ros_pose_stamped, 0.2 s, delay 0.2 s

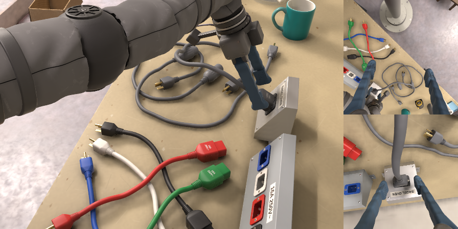R 743 7 97, 37 -25 -89, 57 82 0, 68. L 390 144 351, 0 0 -100, 0 100 0, 124. Camera 344 -546 642, 25 69 -68, 94 -35 -1
right_pose: {position: {x: 0.7432, y: 0.0067, z: 0.0969}, orientation: {x: 0.290, y: 0.929, z: -0.068, w: 0.220}}
right_gripper: {position: 0.0682}
left_pose: {position: {x: 0.3902, y: 0.1440, z: 0.3509}, orientation: {x: 0.001, y: -1.000, z: 0.000, w: 0.000}}
left_gripper: {position: 0.1240}

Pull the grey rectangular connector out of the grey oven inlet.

right_pose: {position: {x: 0.7522, y: 0.0008, z: 0.0769}, orientation: {x: 0.289, y: 0.929, z: -0.067, w: 0.223}}
left_pose: {position: {x: 0.3902, y: 0.1440, z: 0.3511}, orientation: {x: 0.001, y: -1.000, z: 0.001, w: 0.000}}
